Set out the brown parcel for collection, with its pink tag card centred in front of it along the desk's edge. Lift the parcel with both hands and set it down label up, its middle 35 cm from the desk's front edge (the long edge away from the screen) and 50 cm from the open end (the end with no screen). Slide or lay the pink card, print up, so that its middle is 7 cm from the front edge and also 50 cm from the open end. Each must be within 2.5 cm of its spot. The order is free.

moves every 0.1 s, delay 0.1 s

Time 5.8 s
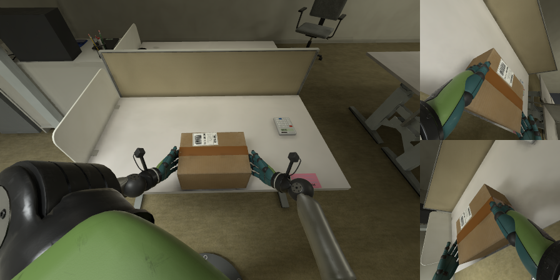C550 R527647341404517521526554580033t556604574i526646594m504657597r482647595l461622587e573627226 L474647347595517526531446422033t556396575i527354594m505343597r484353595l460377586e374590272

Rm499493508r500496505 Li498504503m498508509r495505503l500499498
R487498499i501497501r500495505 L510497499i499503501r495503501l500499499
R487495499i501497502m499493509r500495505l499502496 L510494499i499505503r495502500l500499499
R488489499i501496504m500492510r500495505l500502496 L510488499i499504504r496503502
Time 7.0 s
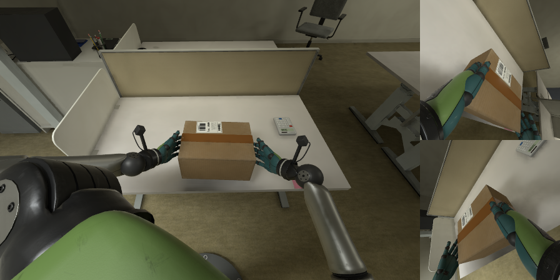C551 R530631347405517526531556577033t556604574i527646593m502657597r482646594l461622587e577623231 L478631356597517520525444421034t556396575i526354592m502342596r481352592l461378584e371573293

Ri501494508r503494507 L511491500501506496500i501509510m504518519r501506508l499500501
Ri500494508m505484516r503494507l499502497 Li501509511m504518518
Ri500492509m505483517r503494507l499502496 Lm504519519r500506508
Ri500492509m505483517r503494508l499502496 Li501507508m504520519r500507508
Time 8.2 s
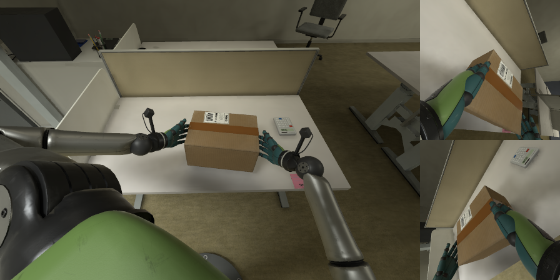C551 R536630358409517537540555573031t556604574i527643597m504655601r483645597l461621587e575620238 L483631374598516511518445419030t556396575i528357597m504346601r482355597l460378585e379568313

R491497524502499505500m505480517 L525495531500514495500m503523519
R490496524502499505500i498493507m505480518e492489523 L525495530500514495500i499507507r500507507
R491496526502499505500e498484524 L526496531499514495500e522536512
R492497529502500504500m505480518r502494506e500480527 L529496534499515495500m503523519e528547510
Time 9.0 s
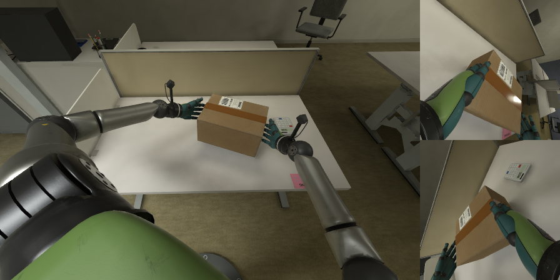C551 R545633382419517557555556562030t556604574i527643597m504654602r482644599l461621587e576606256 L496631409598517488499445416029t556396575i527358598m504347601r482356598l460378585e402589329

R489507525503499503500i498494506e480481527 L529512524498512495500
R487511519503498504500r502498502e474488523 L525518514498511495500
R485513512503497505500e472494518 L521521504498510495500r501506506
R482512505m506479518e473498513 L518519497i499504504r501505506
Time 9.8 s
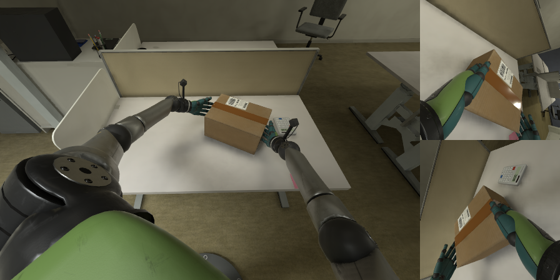C551 R549647393425517564561555557029t556604574i527643598m505653602r483644598l460622587e562598268 L502646422596518480492445417030t556396575i527357597m504346601r482355598l460378585e425601335

R480497497i497495505r500497503 L514501491i498504505
Ri496495505m503480517r499497503 Lm503524520r501505505
R480494497r498497503
Ri495496504r497497503
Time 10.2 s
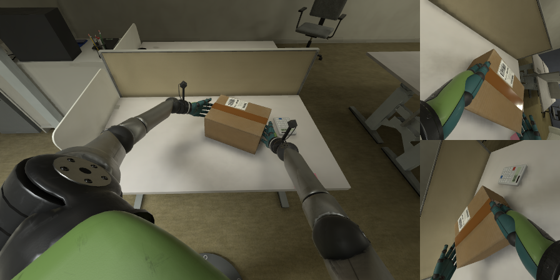C551 R549648393426517565562553557029t556604574i529642598m508653602r485643599l460622587e561598269 L502647423596518480493446416030t556396575i527357597m505346601r482356598l460378585e426601335

Rm500481517r496497503 Lm503525520
R482494497i494497504 L513498490m503524520
R486495497i494497504m499481517r496497503 L510498492
R492495495i495497503r496497503 L505498495i498504504r500504504
R500496494m499482516r496499502e506497501 L499498499
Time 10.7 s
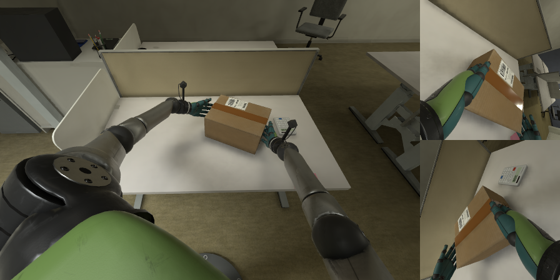C551 R550648393425517564562553558029t556604574i525642599m507652604r483643599l460622587e561598269 L501647423596517479492446417029t556396575i527357598m505347602r483356599l460378585e427601335

R508496492501493505500i499498501r498500500 L492496502m503522517
R513496488500493503500i500501498m498486512r501502498 L486493504i499500500m503521515r500499499
R513498483499492500500i503505494m498490508r502502497 L482489504i501497497m503519512r500496496
R511502478498491495500i504506493m499495503 L479485502i502496496
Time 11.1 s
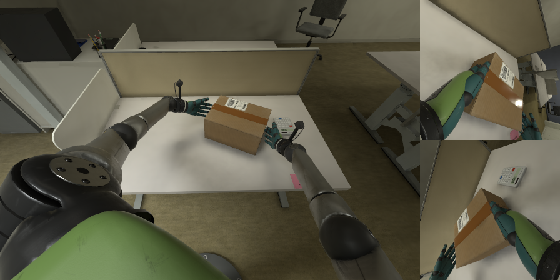C551 R555648389421516559557555561020t556604574i523637604m505640616r481643600l460622587e569598266 L496646424596514475487444418019t556396575i525360601m506365617r482359601l460378585e428599337

R509508475496490491500m499507494r501502498 L477483500m499497499
R507512472495489489500m500515487 L477482497m498483489r500499499
R507513471495488488500m500514487 L477481496m497482487
R509514471495488488500e526495486 L478481495m498487489
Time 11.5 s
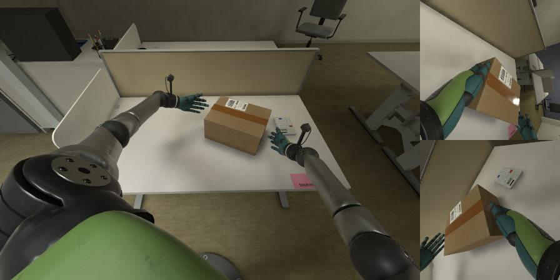C551 R558652378417531546555551566025t556604574i526640601m504647609r482645597l460622586e582600257 L486638424596513474485444418023t556396575i527357597m506361615r482355598l460378585e419596336

R510513471495488488500m500504495 L479481495m499490491
R512513470495488487500 L479481496
R513513470495488487500 L482484497m500495495
R514513471495488488500 L488490497
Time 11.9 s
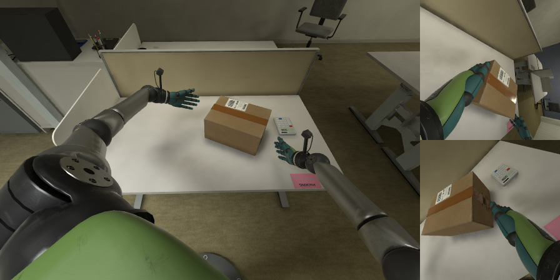C551 R563659364418550528553546572028t555604574i526640601m504653602r482645597l460622586e593597251 L477630422596513474485444418029t555396575i527357597m504348603r482355597l460378585e409592333

R515513470494488488500 L493494498
R517511469494488487500e519489489
R518510470495489487500e518488489
R520511469495489487500e516490488
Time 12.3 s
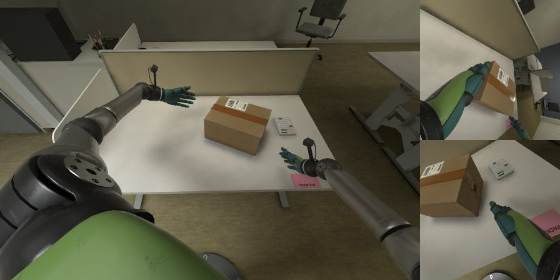C551 R570665350427567509548542577028t555604574i526640601m504653602r482645597l460623586e601593246 L474628421596513473485444418030t555396575i527357597m504346602r482355597l460378585e408591332

R521510470495488488500e515490489
R523509470494488488500
R524508470494488487500
R525508470495488487500
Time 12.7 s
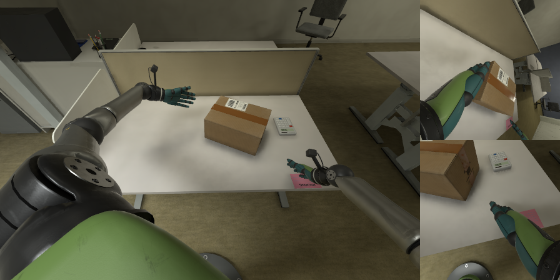C551 R580670336441580492542540582028t555604574i526640601m504653602r482645597l460623586e607588241 L475628421596513473485444418030t555396575i527357597m504346602r482355597l460378585e408591332

R525507471495489488500
R526505473495489488500l500501498
R523503477495491490500e509489493
R516503484496494493500e506491496
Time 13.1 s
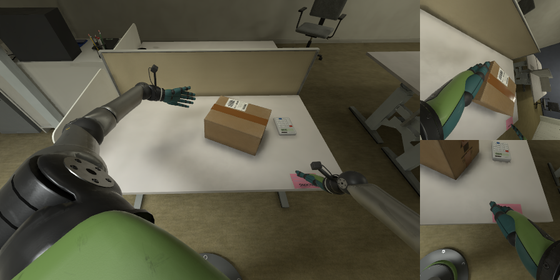C551 R592673323459588477535539585028t555604574i526640601m504653602r482645597l460622586e612584236 L475628421596513473485444418030t555396575i527357597m504346602r482355597l460378585e408591332

R509501491498496496500
hold
R501500499
hold
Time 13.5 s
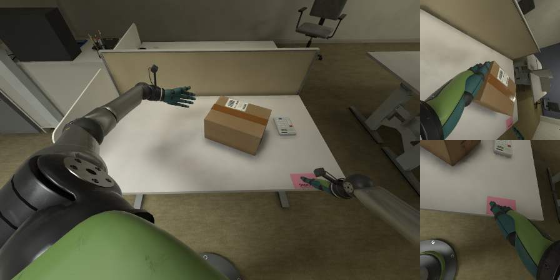C551 R596673319465590473533539586028t555604574i526640601m504653602r482645597l461622587e613583235 L475628421596513473485444418030t555396575i527357597m504346602r482355597l460378585e408591332

hold
R501505504
R503510507
R503513508
R503513507
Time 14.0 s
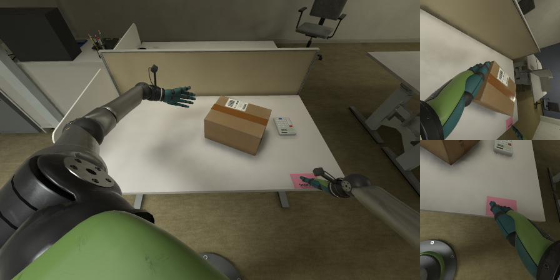C551 R597677321465589472533540586028t555604574i526640601m504653602r482645597l461622587e610586238 L475628421596513473485444418030t555396575i527357597m504346602r482355597l460378585e408591332

R501511505
R501509501
R500506500
R500504500
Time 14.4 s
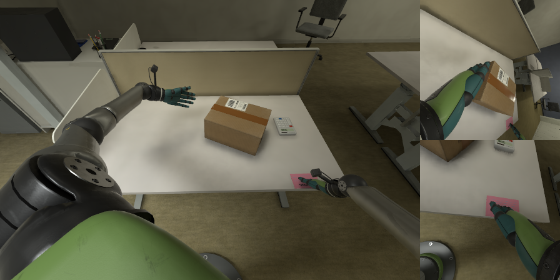C551 R598681322465590473533539586029t555604574i526640601m504654601r482645597l461622587e608588240 L475628421596513473485444418030t555396575i527357597m504346602r482355597l460378585e408591332

R500503500m500500501
hold
R500502499
Rm499498502
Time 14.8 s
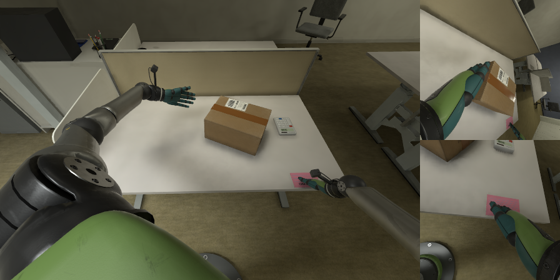C551 R598681323465590474533538586029t555604574i526640601m505655600r482645597l461622587e607589240 L475628421596513473485444418030t555396575i527357597m504346602r482355597l460378585e408591332

Rm499497503
R499502499
R497503499m499498502
R492504499m498497503
R486504500
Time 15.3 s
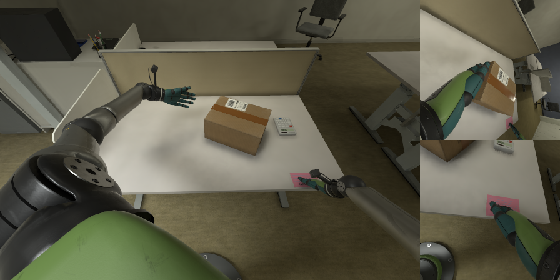C551 R597682323465590474534538586029t555604574i526641601m504655600r482645597l461622587e607589240 L475628421596513473485444418030t555396575i527357597m504346602r482355597l460378585e408591332

R478504500
R472504500m501496505e496499507
R466504501r500499501
R462503501
